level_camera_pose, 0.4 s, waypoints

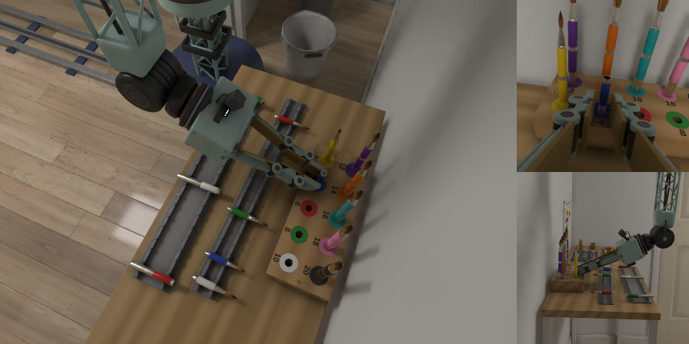R 96 557 232, 83 42 -35, -39 0 -92, 22. Camera 1427, -1 92 39, 100 1 0
R524639308583542465461500408022

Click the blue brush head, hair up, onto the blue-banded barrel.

R513637308572562470461500408022
